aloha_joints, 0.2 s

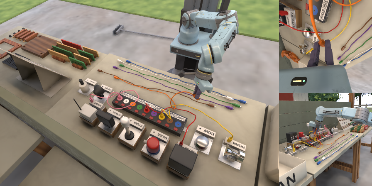R joints -49 66 -75 57 -94 -81 75, 734 258 163, 39 -3 -92, -78 -54 -32, 15. Torso joints 448. Camera 1246 317 768, -51 -38 -77, -51 86 -9
[-0.857, 1.153, -1.311, 0.998, -1.646, -1.410, 1.317, 0.21, 0.448]

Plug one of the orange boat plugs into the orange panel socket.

[-0.870, 1.160, -1.385, 1.148, -1.667, -1.267, 1.005, 0.00, 0.448]
